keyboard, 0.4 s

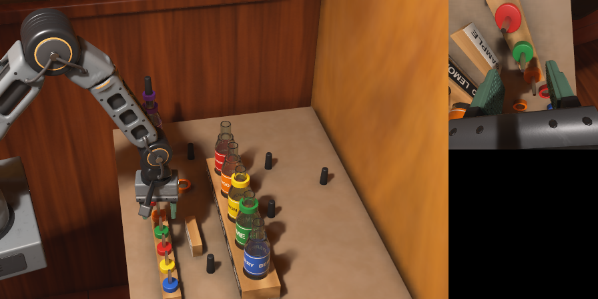R -153 1073 1103, 0 100 0, -100 0 -2, 56. Base. Camera 1178, 0 63 78, 100 0 0

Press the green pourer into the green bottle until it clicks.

> f27
